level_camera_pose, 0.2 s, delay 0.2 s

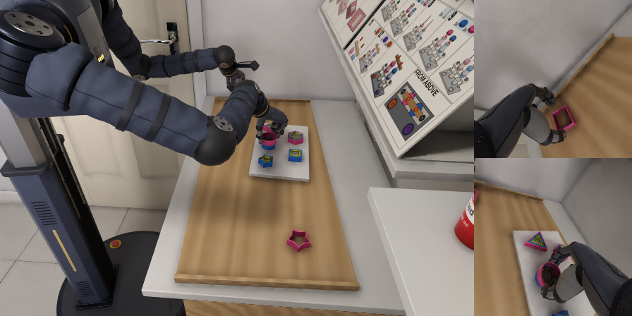R 106 597 877, 1 100 3, 83 -2 56, 48, tips 15 12 125, 24 75 126, 6 75 126, -10 43 56, -22 41 51. L 4 596 1155, 0 100 0, -31 0 -95, 58, tips 15 -10 124, 24 -83 126, 6 -83 126, -10 -40 66, -21 -39 59. Base. Camera 660, 0 62 79, 100 0 0
R526649469501600503583498556048t500500500i500500500m500500500r500500500l500500500 L501649539500600500469500405058t500500500i500500500m500500500r500500500l500500500 B500500500

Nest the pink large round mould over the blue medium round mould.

R527653469501600502583498556033t500513499i499494499m500493498l501499501 L501649539500600500469500405059t499501500r500499499l501500500
